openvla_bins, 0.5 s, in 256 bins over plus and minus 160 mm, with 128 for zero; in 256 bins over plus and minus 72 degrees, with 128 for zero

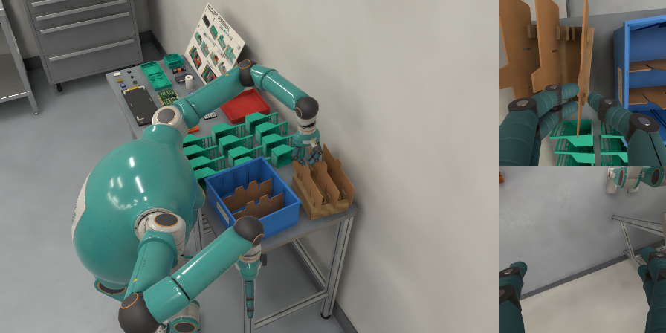R -5 317 1334, -1 71 70, -8 -70 71, 126, tips 0 -75 146, 12 74 147, -12 74 147. L 196 -20 1746, 8 69 72, -94 29 -18, 10, tips 0 14 146, 12 -13 146, -12 -13 146. Base. Camera 2201, 0 -72 -70

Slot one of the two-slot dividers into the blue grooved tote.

128 128 128 128 128 128 255 128 128 128 128 128 128 128 128 128 133 146 148 128 128 129 20 128 128 128 128 128 128 128 128 128 128 128 128
